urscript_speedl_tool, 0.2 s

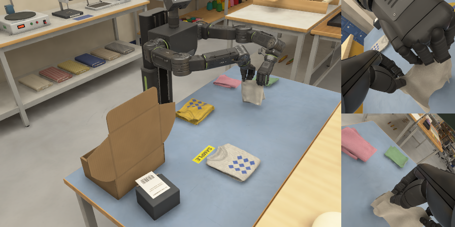R 367 733 1441, 0 100 0, 64 0 77, 0, tips 11 30 105, 16 42 105, 3 42 106, -11 38 102, -23 40 92. L 437 732 1384, 0 100 1, 65 0 76, 0, tips 14 -35 104, 18 -47 105, 4 -43 106, -10 -39 102, -23 -41 92. Base. Camera 882, -2 55 84, 100 4 0

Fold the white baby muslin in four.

speedl(in_tool([0.000, 0.000, 0.000, 0.00, 0.00, 0.00]), a=5) # right
rq_move(255) # right
set_thumb([0.000, 0.000, 0.000]) # right
set_index([0.000, 0.000, 0.000]) # right
set_middle([0.000, 0.000, 0.000]) # right
set_ring([0.000, 0.000, 0.000]) # right
set_little([0.000, 0.000, 0.000]) # right
speedl(in_tool([0.000, 0.000, 0.000, 0.00, 0.00, 0.00]), a=5) # left
rq_move(255) # left
set_thumb([0.000, 0.000, 0.000]) # left
set_index([0.000, 0.000, 0.000]) # left
set_middle([0.000, 0.000, 0.000]) # left
set_ring([0.000, 0.000, 0.000]) # left
set_little([0.000, 0.000, 0.000]) # left
set_base([0.000, 0.000, 0.00])
